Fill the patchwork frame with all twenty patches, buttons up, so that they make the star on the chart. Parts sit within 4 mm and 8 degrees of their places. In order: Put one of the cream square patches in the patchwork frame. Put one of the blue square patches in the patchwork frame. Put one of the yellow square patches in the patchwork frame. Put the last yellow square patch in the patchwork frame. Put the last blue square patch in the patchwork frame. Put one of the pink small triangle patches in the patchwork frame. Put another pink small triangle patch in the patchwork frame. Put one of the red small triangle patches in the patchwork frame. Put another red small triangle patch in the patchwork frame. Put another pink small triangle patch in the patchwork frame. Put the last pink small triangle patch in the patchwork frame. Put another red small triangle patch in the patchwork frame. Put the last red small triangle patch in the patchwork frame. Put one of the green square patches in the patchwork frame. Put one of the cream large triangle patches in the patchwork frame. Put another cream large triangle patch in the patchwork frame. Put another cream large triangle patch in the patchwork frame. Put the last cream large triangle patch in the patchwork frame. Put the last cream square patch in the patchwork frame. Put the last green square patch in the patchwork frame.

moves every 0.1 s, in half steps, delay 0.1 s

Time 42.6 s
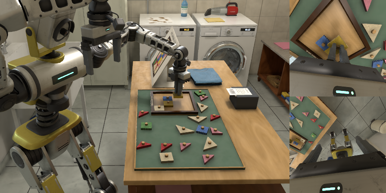C528 R470579445500600500443500418110e407540414 L544669572500600501563501422013e483595603

L499524523
L499520507
L498512501
L500506500499500498500
L500504500
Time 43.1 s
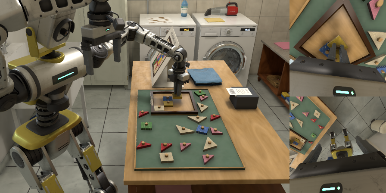C528 R470579445500600500443500418110e407540414 L544673577500600501563501422013e482594604

L500502500
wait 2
L499502498
L501506497
L501510497
L500510500
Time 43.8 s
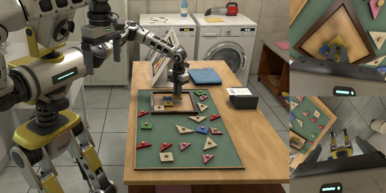C528 R470579445500600500443500418110e407540414 L544674577500600501563500422013e482594603

L498510501
L498510501
L500512500
L500512500
L500510500
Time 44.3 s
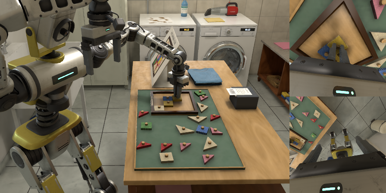C528 R470579445500600500443500418110e407540414 L544677577500600501563500422013e483595603

hold
hold
hold
L500500500498500501513
hold
L500502500500500500500
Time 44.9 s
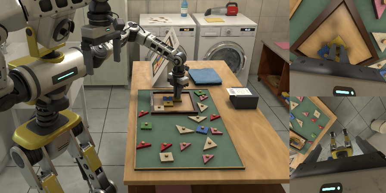C528 R470579445500600500443500418110e407540414 L544678577500600500563500422014e483595603

hold
L500492500
L501478497e493502504
L505466481
L514462455
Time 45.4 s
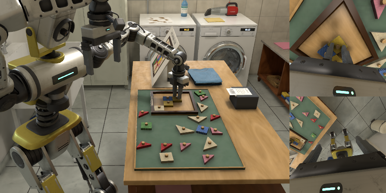C528 R470579445500600500443500418110e407540414 L544676577500600500563500422025e482595603

L524470429
L530486410
L532496402500498500500
L534500401
L534500401
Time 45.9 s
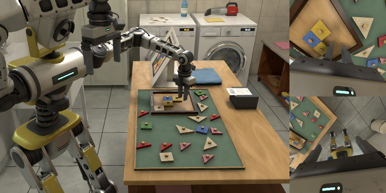C528 R470579445500600500443500418110e407540414 L550670558500600500563500422025e492603598

L532500402
L532500402500498500500
L534502401e554528429
L532502402e551524423
L532500402
